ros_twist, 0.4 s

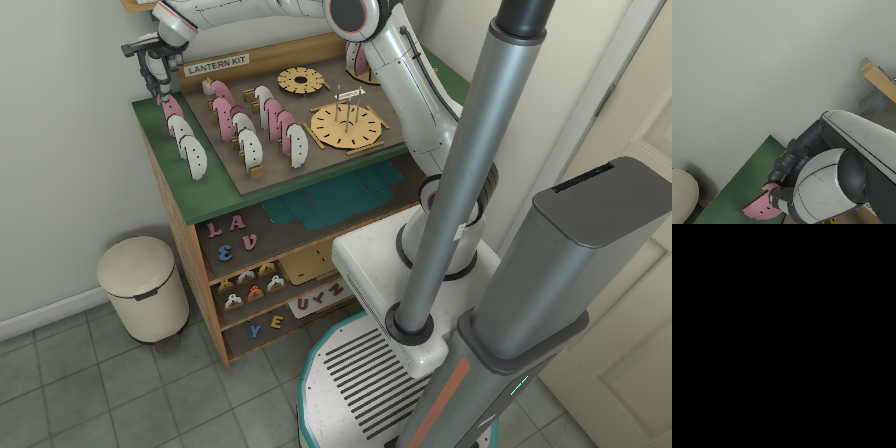R 733 367 1007, 5 3 -100, 99 16 5, 1, tips 21 55 176, 33 77 178, 9 78 178, -15 61 79, -31 60 72. Base. Camera -336 526 1699, 55 -37 -75, -49 -87 7

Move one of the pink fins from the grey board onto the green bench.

twist: {linear: {x: 0.001, y: -0.002, z: -0.005}, angular: {x: 0.00, y: 0.00, z: 0.00}}
gripper: {position: 0.000}
thumb: {thumb_x: 0.000, thumb_y: 0.000, thumb_z: 0.000}
index: {index_x: 0.000, index_y: 0.000, index_z: 0.000}
middle: {middle_x: 0.000, middle_y: 0.000, middle_z: 0.000}
ring: {ring_x: 0.000, ring_y: 0.000, ring_z: 0.000}
little: {little_x: 0.000, little_y: 0.000, little_z: 0.000}
cmd_vel: {linear: {x: 0.000, y: 0.000}, angular: {z: 0.000}}
